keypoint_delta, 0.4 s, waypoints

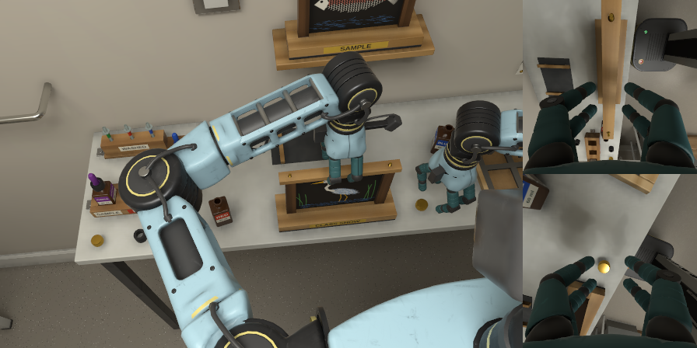R 306 826 432, -1 100 0, 44 0 -90, 39, tips 19 -28 131, 19 28 131, -19 28 131, -19 -28 131. L 94 706 434, 0 100 1, 10 1 -100, 37, tips 18 27 131, 19 -26 131, -19 -27 131, -19 26 131. Base. Camera 894, -6 86 51, 100 7 0

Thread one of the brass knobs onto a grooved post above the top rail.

R490500492472499481528499521t500499500i500501500m500501500r500500500 L422488483520499502479499500t500502500i500498500m500499500r500502500 B500500500
